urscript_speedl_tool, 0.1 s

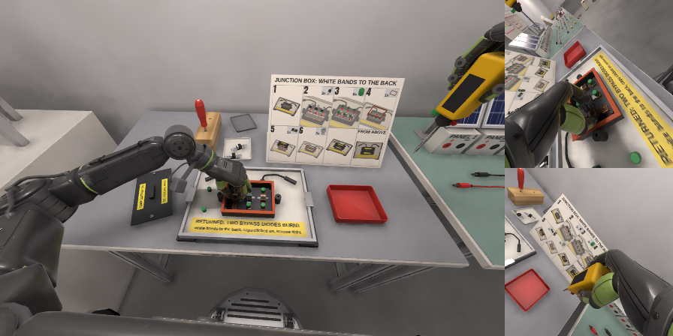R 404 149 328, 0 100 0, -28 0 96, 36, tips 17 20 124, 22 71 126, 4 71 125, -12 66 121, -28 67 109. L -52 453 293, 4 100 1, -100 4 4, 12, tips 15 -34 123, 24 -60 125, 7 -61 125, -10 -41 61, -21 -40 55. Base. Head 4 48. Camera 480, 0 75 66, 100 0 0

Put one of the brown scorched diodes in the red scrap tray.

speedl(in_tool([0.000, 0.000, 0.000, 0.00, 0.00, 0.00]), a=5) # right
rq_move(199) # right
set_thumb([0.000, 0.000, 0.000]) # right
set_index([0.000, 0.000, 0.000]) # right
set_middle([0.000, 0.000, 0.000]) # right
set_ring([0.000, 0.000, 0.000]) # right
set_little([0.000, 0.000, 0.000]) # right
speedl(in_tool([0.000, 0.000, 0.000, 0.00, 0.00, 0.00]), a=5) # left
rq_move(255) # left
set_thumb([0.000, 0.000, 0.000]) # left
set_index([0.000, 0.000, 0.000]) # left
set_middle([0.000, 0.000, 0.000]) # left
set_ring([0.001, -0.010, -0.022]) # left
set_little([-0.003, -0.010, -0.016]) # left
set_base([0.000, 0.000, 0.00])
set_head([0.00, 0.00])
